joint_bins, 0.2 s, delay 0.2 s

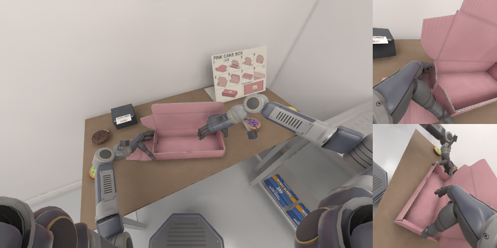R joints 51 79 -95 91 108 -59 -64, 469 -125 110, 13 2 -99, -5 100 1, 96, tips 15 -12 123, 24 106 124, 6 106 125, -10 40 66, -21 39 60. L joints 25 1 -3 95 56 -69 -7, 474 157 29, 9 -78 -62, -100 -9 -3, 96, tips 24 35 110, 22 -117 119, 4 -121 122, -14 -123 115, -22 -95 107. Torso joints 573. Base. Head 0 50. Camera 108 -1 630, 64 0 -77, 0 -100 0

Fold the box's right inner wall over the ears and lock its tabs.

103 115 126 100 130 128 126 255 128 128 128 128 128 128 128 128 128 128 128 128 128 128 128 128 128 128 128 128 128 128 255 128 128 128 128 128 128 128 128 128 128 128 128 128 128 128 128 128 128 128 128 128
